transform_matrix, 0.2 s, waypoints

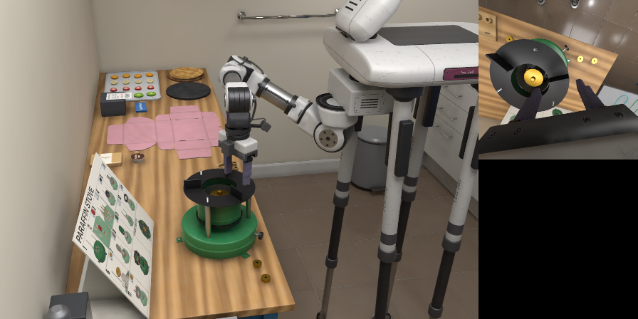R 580 174 1038, 0 0 -100, -50 86 0, 68. Base. Camera 802 1393 1768, -16 -86 -48, -98 18 1
matrix: -0.864 -0.503 0.004 0.580 -0.503 0.864 -0.003 0.174 -0.002 -0.004 -1.000 1.038; gripper: 0.068
base: 0.000 0.000 0.000

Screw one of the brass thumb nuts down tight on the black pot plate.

matrix: -0.863 -0.505 0.001 0.580 -0.505 0.863 0.002 0.174 -0.002 0.001 -1.000 1.038
base: -0.051 0.018 0.004
